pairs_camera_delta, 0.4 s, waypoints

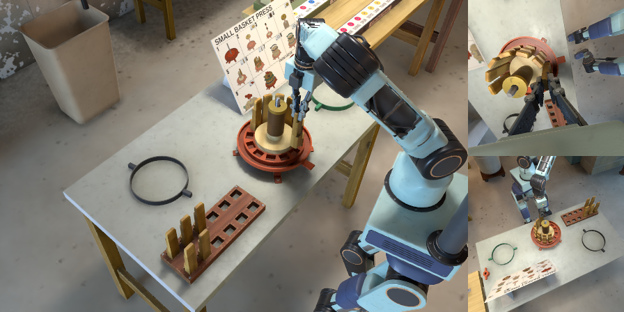R 194 -132 1350, 1 65 76, 75 50 -43, 11. Base. Camera 1176, -1 -65 -76

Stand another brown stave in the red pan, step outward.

position x=+0 y=+7 z=+8 rotation rx=-0.5 ry=+0.0 rz=+0.0 grip=-11
